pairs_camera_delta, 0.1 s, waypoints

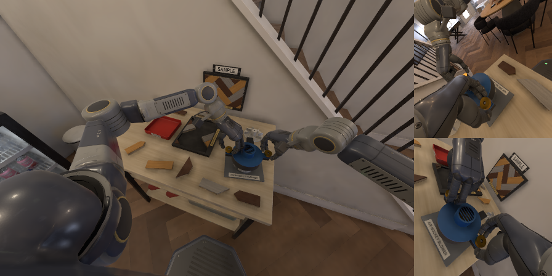R 244 59 546, 0 68 73, -31 -70 64, 31, tips 15 24 125, 24 70 126, 6 70 125, -10 40 66, -21 39 59. L 88 42 560, 0 68 73, -89 -33 31, 31, tips 15 -24 124, 23 -70 125, 6 -70 125, -10 -41 62, -22 -39 58. Base. Head 20 47. Camera 556, 0 -68 -73

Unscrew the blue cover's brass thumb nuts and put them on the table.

R: position x=-1 y=-2 z=+0 rotation rx=+0.0 ry=+23.5 rz=+25.3 grip=-2 thumb thumb_x=+0 thumb_y=+2 thumb_z=+0 index index_x=+0 index_y=-2 index_z=+0 middle middle_x=+0 middle_y=-1 middle_z=+0 ring ring_x=+0 ring_y=+0 ring_z=+0 little little_x=+0 little_y=+0 little_z=-1 | L: position x=+1 y=+1 z=+0 rotation rx=+0.5 ry=+23.1 rz=+25.1 grip=-1 thumb thumb_x=+0 thumb_y=+0 thumb_z=+0 index index_x=+1 index_y=+0 index_z=+0 middle middle_x=+0 middle_y=+0 middle_z=+0 ring ring_x=+0 ring_y=+1 ring_z=+3 little little_x=+0 little_y=+0 little_z=+1 | base forward=+0 left=+1 turn_left=+0.1 | head pan=-1.0 tilt=+0.0
